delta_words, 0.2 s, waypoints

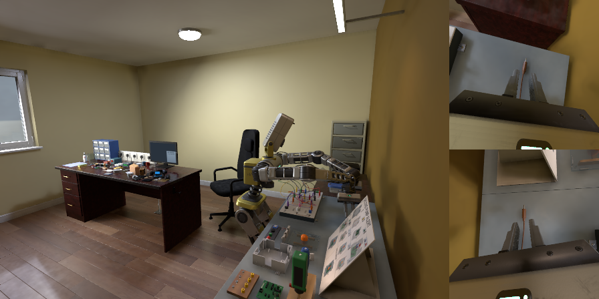R 678 585 1179, -18 82 -54, -95 0 30, 22. L 868 586 1512, 28 81 51, 88 -1 -47, 22. Base. Camera 671, 0 17 99, 100 2 0

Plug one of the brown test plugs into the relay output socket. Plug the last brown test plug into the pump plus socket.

R right 3 down 18 near 4 tipnear 2 cw 1 tipleft 1 L right 5 down 18 tipaway 1 B500500500
